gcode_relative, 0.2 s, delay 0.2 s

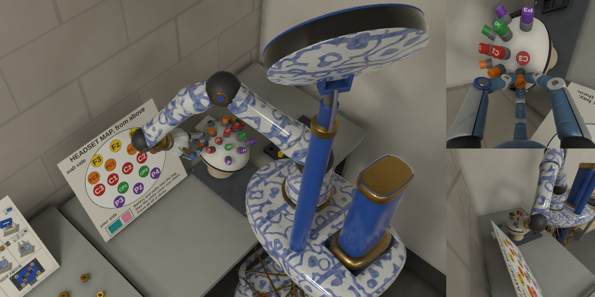R 425 153 958, -3 -77 -64, 36 59 -73, 15, tips 0 -16 146, 13 8 146, -13 8 146. Base. Camera -493 748 2331, 49 -37 -79, -61 -79 -1

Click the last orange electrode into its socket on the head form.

G91 G1 X0.5 Y-3.6 Z-2.8 A0.0 B0.0 C0.0 S0.4
